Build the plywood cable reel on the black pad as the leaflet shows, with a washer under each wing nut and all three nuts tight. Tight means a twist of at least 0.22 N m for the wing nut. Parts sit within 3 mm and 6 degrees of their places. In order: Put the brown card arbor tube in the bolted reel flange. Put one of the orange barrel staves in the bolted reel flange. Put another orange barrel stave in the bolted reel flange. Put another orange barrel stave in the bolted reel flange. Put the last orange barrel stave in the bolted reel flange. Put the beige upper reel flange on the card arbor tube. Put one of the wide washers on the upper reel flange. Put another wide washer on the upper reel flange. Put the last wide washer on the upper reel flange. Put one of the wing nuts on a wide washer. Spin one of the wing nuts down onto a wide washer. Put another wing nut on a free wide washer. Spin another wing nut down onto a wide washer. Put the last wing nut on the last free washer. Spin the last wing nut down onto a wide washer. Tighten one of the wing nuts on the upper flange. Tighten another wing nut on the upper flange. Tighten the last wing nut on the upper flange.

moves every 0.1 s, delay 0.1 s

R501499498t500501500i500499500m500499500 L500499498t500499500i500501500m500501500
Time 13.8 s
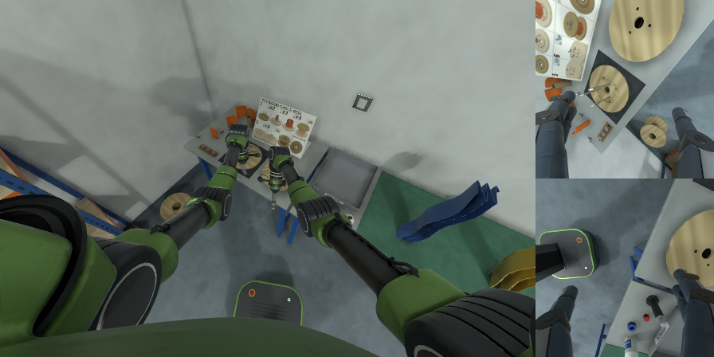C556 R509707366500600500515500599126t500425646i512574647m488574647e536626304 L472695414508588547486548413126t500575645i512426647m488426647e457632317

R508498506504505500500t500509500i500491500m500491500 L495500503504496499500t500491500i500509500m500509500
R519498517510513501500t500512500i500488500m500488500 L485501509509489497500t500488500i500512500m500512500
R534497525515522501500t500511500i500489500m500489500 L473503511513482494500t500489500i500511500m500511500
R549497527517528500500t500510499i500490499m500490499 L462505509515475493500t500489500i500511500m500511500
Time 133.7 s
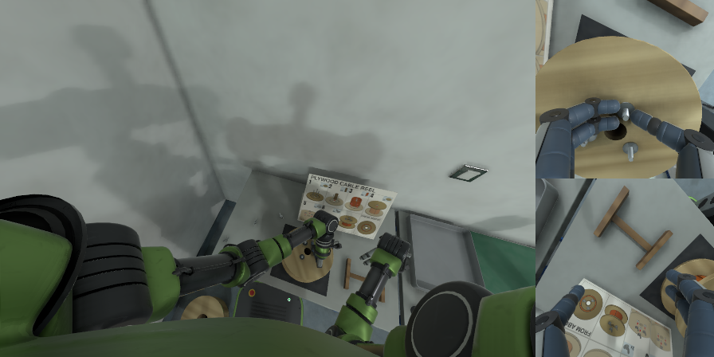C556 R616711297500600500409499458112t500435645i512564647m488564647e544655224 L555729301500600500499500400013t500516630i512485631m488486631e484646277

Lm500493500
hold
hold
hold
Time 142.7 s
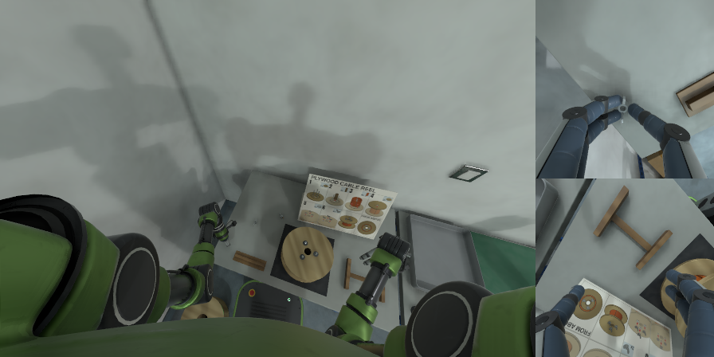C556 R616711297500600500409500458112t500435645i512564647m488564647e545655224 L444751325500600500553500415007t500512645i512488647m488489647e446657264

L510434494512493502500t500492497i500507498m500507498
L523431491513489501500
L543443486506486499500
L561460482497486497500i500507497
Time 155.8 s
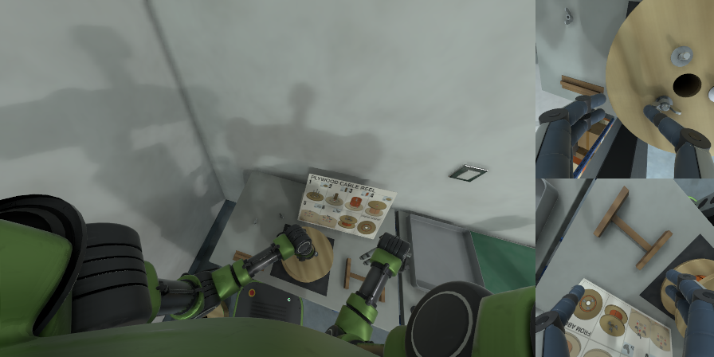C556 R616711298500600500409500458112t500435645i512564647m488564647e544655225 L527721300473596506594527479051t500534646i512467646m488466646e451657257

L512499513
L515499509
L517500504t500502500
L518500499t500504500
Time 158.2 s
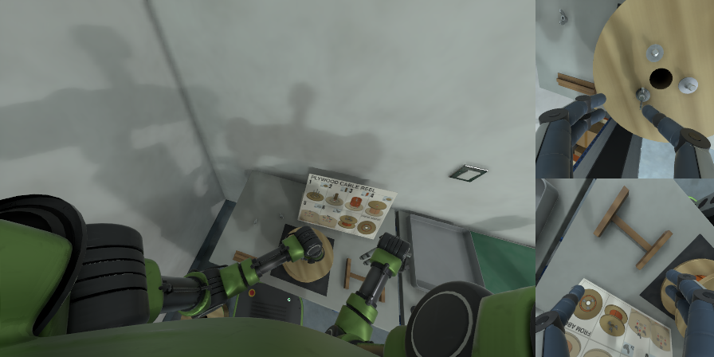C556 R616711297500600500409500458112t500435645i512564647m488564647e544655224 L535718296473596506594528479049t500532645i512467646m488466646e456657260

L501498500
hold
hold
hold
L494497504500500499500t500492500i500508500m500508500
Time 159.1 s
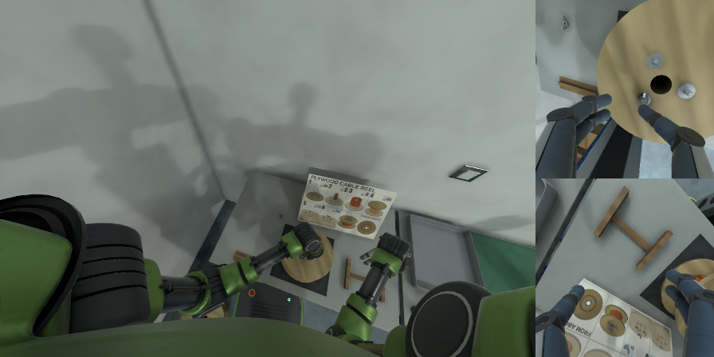C556 R616711297500600500409499458112t500435645i512564647m488564647e544655224 L532716301475597506594525477030t500524645i512477646m488476646e453657259

L445508551497505492500t500500501i500499500m500501500
L441510555498505492500t500496500i500503500m500503500
L440510556498505492500t500494499i500505500m500504500
L439511556498506492500t500498500i500502501m500502501
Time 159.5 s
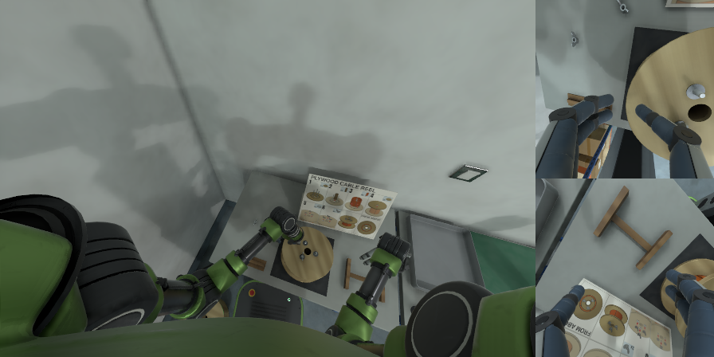C556 R616711297500600500409499458112t500435645i512564647m488564647e544655224 L518719316483598503595517472029t500523645i512477646m488477646e449657258

L440510556498506492500t500498500i500501500
L440511556498506492500t500496499i500502499m500503499
L441514555499505492500t500501500i500501500m500501500
L447527549499505493500m500501500
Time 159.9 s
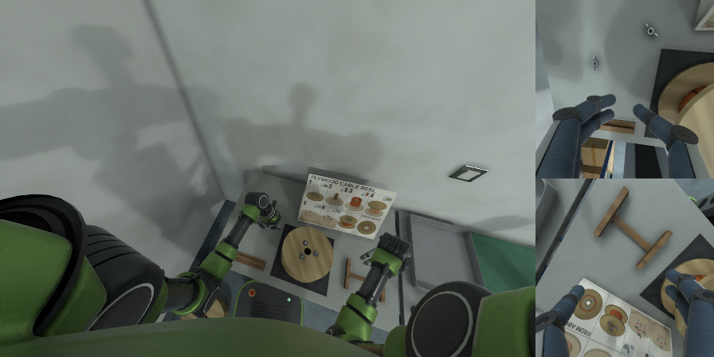C556 R616711297500600500409499458112t500435645i512564647m488564647e544655224 L499722334493600501594507466022t500519645i512480646m488479647e450657262

L456541541499504495500t500503501i500499501
L470551526500503497500
L483553514
L493545504
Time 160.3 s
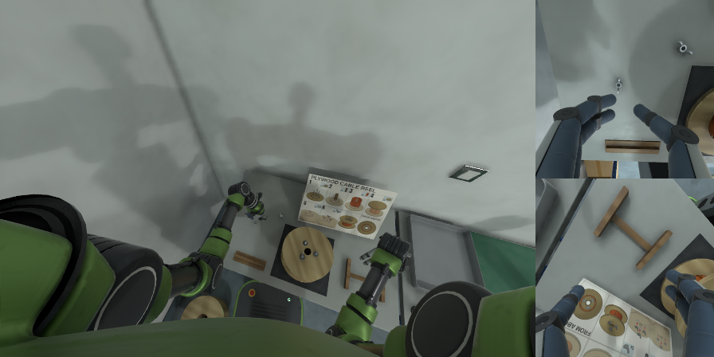C556 R616711297500600500409500458112t500435645i512564647m488564647e544655224 L484734348500600500592500462024t500521645i512480647m488480646e451655273

L498533501
L500520499
L500509499500500500500
hold
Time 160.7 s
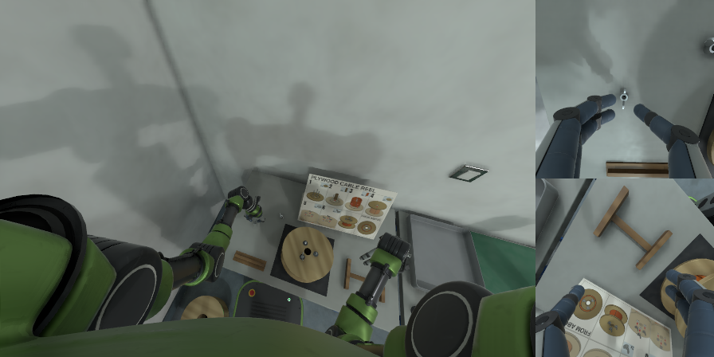C556 R616711297500600500409500458112t500435645i512564647m488564647e544655224 L482747349500600500592500461024t500521645i512480647m488480646e452654280

hold
hold
hold
L500506500
L501511500
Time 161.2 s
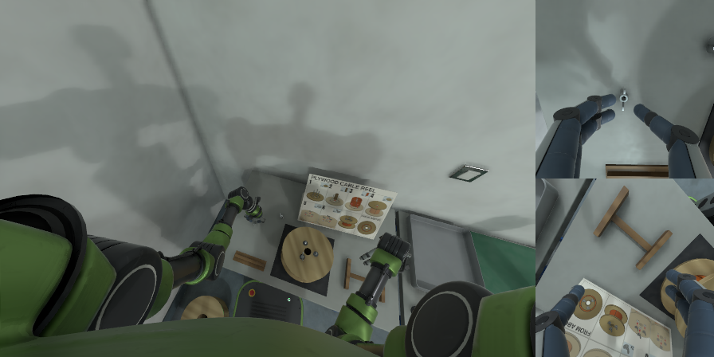C556 R616711297500600500409500458112t500435645i512564647m488564647e544655224 L482747350500600500592500461024t500521645i512480647m488480646e452654280

L501515500
L501516499
L500515499
L500513499
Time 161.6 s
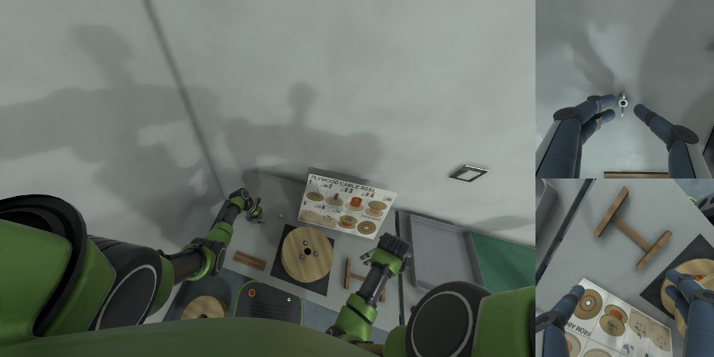C556 R616711297500600500409500458112t500435645i512564647m488564647e544655224 L483751350500600500592500461024t500521645i512480647m488480646e452653283

hold
hold
hold
hold
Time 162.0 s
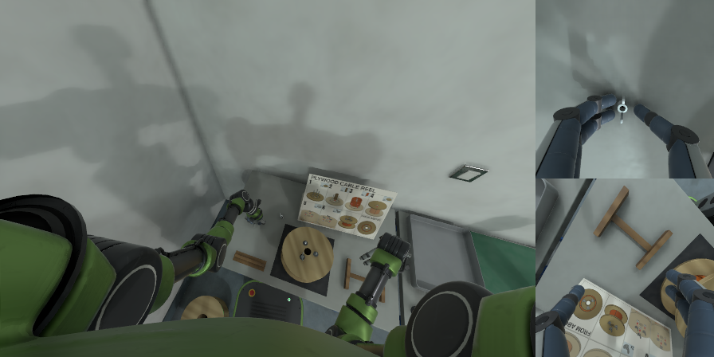C556 R616711297500600500409500458112t500435645i512564647m488564647e544655224 L483755350500600500592500461024t500521645i512480647m488480646e453652285

hold
Lt500495500i500505500m500505500
hold
Lt500495500i500505500m500505500
Lt500495500i500505500m500505500
Lt500495500i500505500m500505500
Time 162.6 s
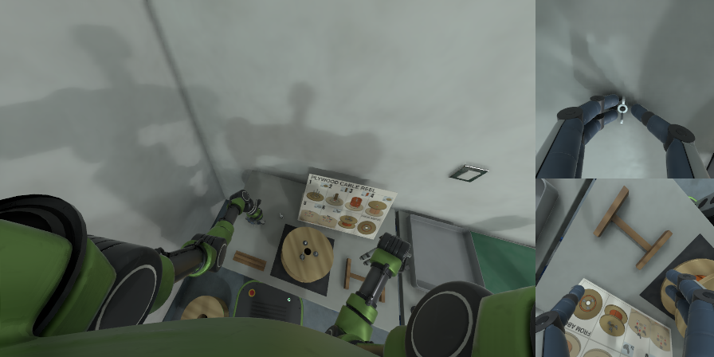C556 R616711297500600500409500458112t500435645i512564647m488564647e544655224 L483755350500600500592500461015t500517645i512484647m488484647e453652285

Lt500495500i500505500m500505500
Lt500495500i500505500m500505500
Lt500499499i500501499m500501499
L499501499t500496498i500503498m500503498
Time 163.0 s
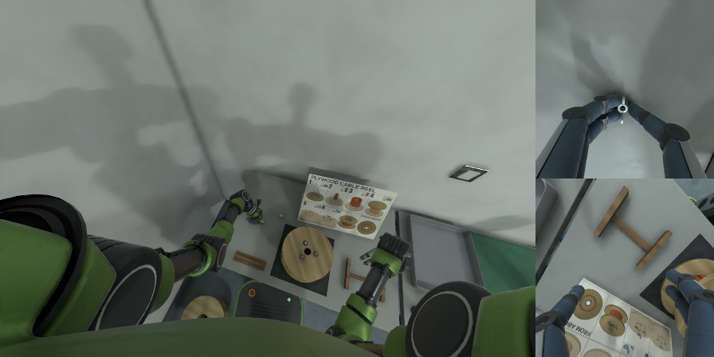C556 R616711297500600500409500458112t500435645i512564647m488564647e544655224 L483755350500600500592500461007t500513646i512488647m488488647e453652286

Lt500493496i500506497m500505497
Lt500491496i500507497m500506497
Lt500492497m500506498
L500494500i500506498
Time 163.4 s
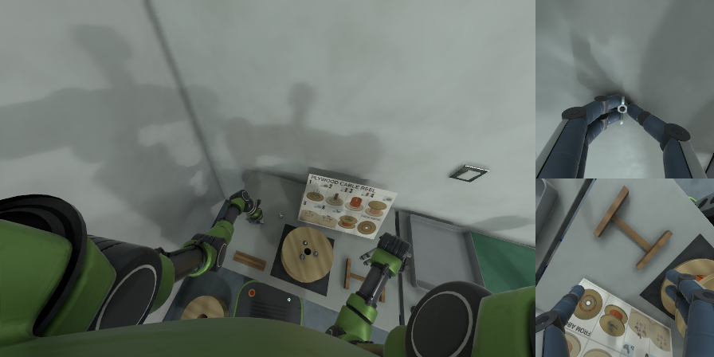C556 R616711297500600500409500458112t500435645i512564647m488564647e544655224 L483755350500600500592500461006t500511645i512489646m488489646e453652286

L500484499
L500468499
L500452499
L504439496500499500500
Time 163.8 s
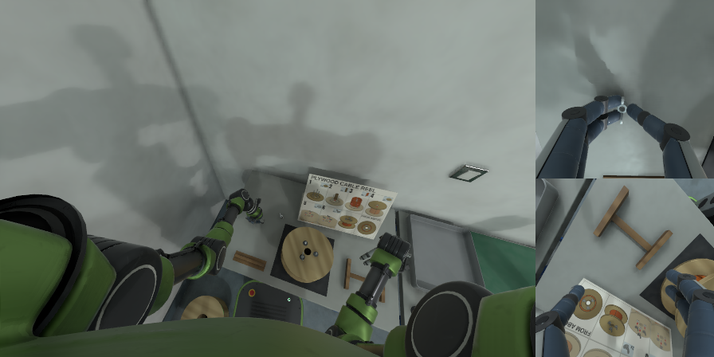C556 R616711297500600500409500458112t500435645i512564647m488564647e544655224 L483751350500600500592500461005t500511645i512488646m488489646e452653282

L513430491
L528435482500498500500
L546450472500496500500
L560466463500495500500
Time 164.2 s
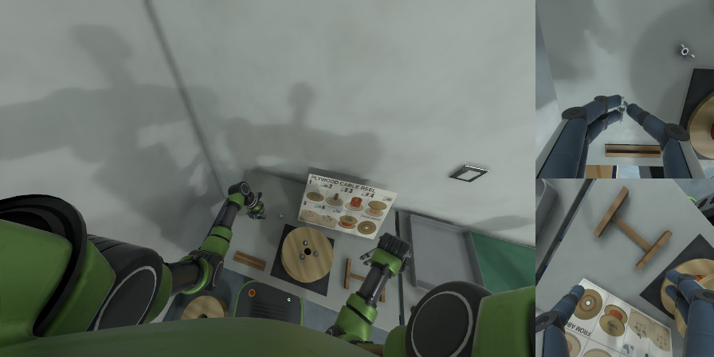C556 R616711297500600500409500458112t500435645i512564647m488564647e544655224 L487731348500600500593500462005t500511645i512488646m488489646e451655272

L569478458500494500500
L573483456500494499500
L574487455499494499500
L574487455499494499500
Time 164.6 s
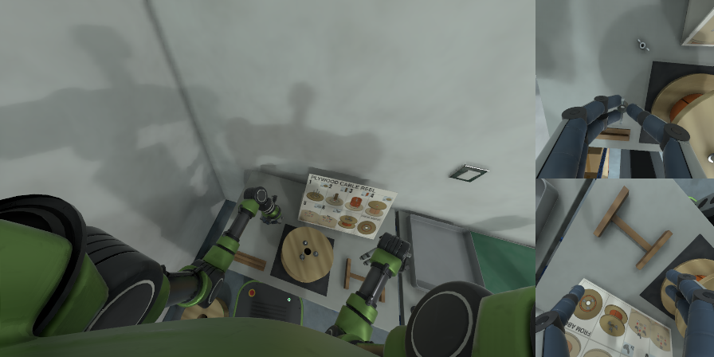C556 R616711297500600500409500458112t500435645i512564647m488564647e544655224 L507722336499600501595501468005t500511645i512488646m488489646e452656265

L574488456500494499500
L571489458500494499500
L565491461500495499500
L553496468500496499500
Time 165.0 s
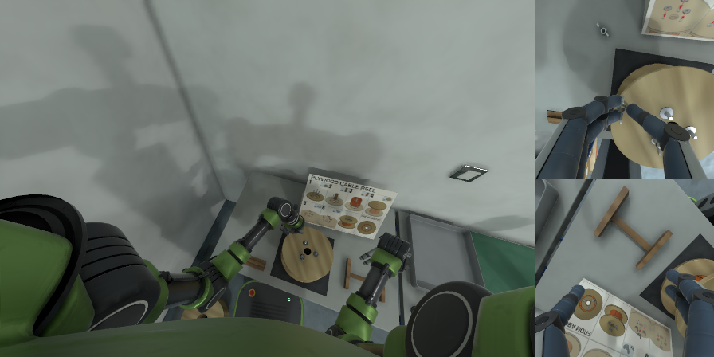C556 R616711297500600500409500458112t500435645i512564647m488564647e544655224 L530718322499600500597501474005t500511645i512488646m488489646e455656264

L537502476500497499500
L522505485
L510505492
L504502497
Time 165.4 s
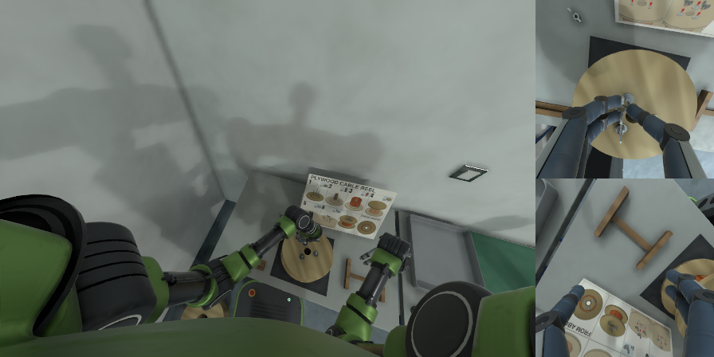C556 R616711297500600500409499458112t500435645i512564647m488564647e544655224 L544718314499600500597501478005t500511645i512488646m488489646e459656265

hold
L500500499500500499500
hold
hold
L499500499
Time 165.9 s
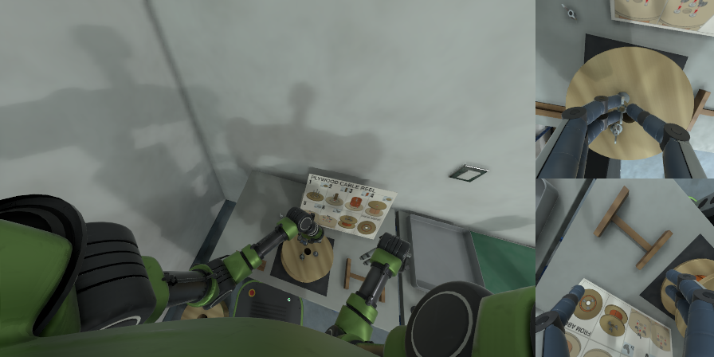C556 R616711297500600500409499458112t500435645i512564647m488564647e544655224 L546718313500600500598500478005t500511645i512488646m488489646e460656265

L499503499
L499505499
L499506499
L499506499
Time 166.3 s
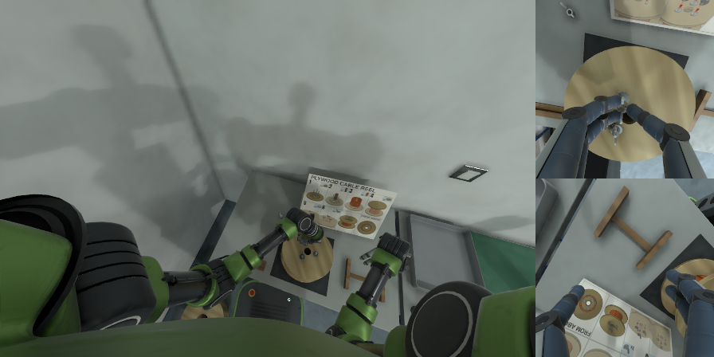C556 R616711297500600500409499458112t500435645i512564647m488564647e544655224 L546720313500600500598500478005t500511645i512488646m488489646e460656265

L499505499
L499505499
L499505499
L499506499
